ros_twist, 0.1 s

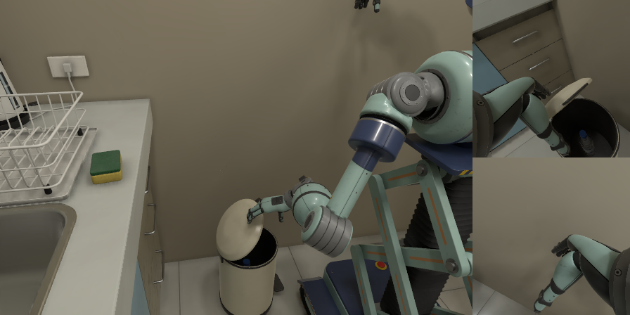R 495 84 1217, 0 0 -100, 100 0 0, 96, tips 15 -12 123, 21 106 124, 4 106 125, -13 107 122. L 283 450 535, 23 11 -97, -18 -97 -15, 96, tips 15 12 123, 21 -105 125, 4 -107 126, -12 -107 122. Camera -562 717 1318, 84 -15 -51, -18 -98 1

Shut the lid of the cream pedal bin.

right_twist: {linear: {x: 0.000, y: 0.000, z: 0.000}, angular: {x: 0.00, y: 0.00, z: 0.00}}
right_gripper: {position: 0.096}
right_thumb: {thumb_x: 0.000, thumb_y: 0.000, thumb_z: 0.000}
right_index: {index_x: 0.000, index_y: 0.000, index_z: 0.000}
right_middle: {middle_x: 0.000, middle_y: 0.000, middle_z: 0.000}
right_ring: {ring_x: 0.000, ring_y: 0.000, ring_z: 0.000}
left_twist: {linear: {x: 0.016, y: -0.090, z: 0.143}, angular: {x: 0.00, y: 0.00, z: 0.00}}
left_gripper: {position: 0.096}
left_thumb: {thumb_x: 0.000, thumb_y: 0.000, thumb_z: 0.000}
left_index: {index_x: 0.000, index_y: 0.000, index_z: 0.000}
left_middle: {middle_x: 0.000, middle_y: 0.000, middle_z: 0.000}
left_ring: {ring_x: 0.000, ring_y: 0.000, ring_z: 0.000}
